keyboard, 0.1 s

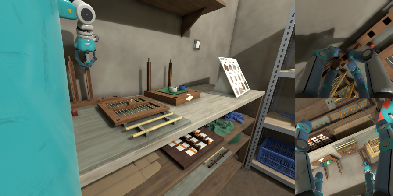R 354 -80 -93, -48 77 42, -71 -62 33, 126, tips 0 -73 123, 72 0 123, 0 72 123, -72 0 123. L -299 -1 595, -26 89 37, 82 0 57, 12, tips 0 13 123, 14 0 124, 0 -12 123, -16 0 123. Base. Head 55 16. Camera 215, 0 28 96, 100 0 0

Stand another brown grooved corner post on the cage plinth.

L> r4 x12
